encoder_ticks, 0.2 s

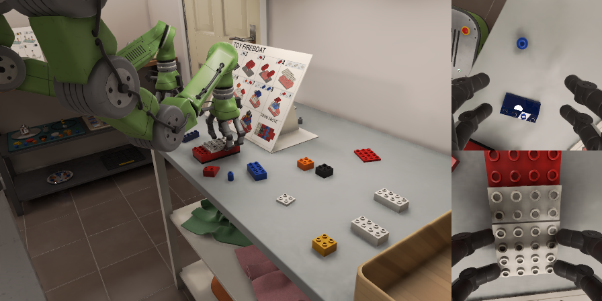R joints -18 11 23 77 131 138 72, 516 -44 30, 3 7 -100, 27 96 8, 57, tips 18 -37 138, 18 35 133, -18 35 134, -18 -35 131. L joints -2 -10 62 60 122 146 -38, 498 182 76, 0 0 -100, 95 31 0, 78, tips 19 47 146, 18 -47 147, -18 -47 146, -18 47 147. Torso joints 706. Base. Camera -127 -745 469, 61 66 -44, 71 -70 -7
1848,2169,2305,2929,3537,3621,2864,57,18,-37,138,18,35,133,-18,35,134,-18,-35,131,2026,1929,2749,2733,3435,3704,1615,78,19,47,146,18,-47,147,-18,-47,146,-18,47,147,706,0,0,2048

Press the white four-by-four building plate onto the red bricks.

1818,2143,2281,2966,3535,3545,2932,42,18,-32,137,18,28,134,-18,28,133,-18,-28,134,2026,1934,2749,2728,3435,3705,1614,78,19,47,146,18,-47,147,-18,-47,146,-18,46,147,705,0,0,2048
